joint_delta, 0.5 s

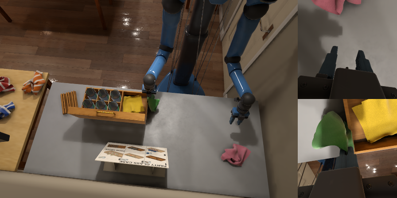R joints 17 -3 112 0 -109 -16, 394 -310 969, 0 0 -100, -1 -100 0, 4. L joints 9 5 100 3 -85 -9, 541 277 972, 35 0 -94, -1 -100 -1, 41. Torso joints 825. Base. Camera 965 -260 2255, -39 -4 -92, -9 100 0

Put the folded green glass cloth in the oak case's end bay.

R573520453498528426496 B500500500
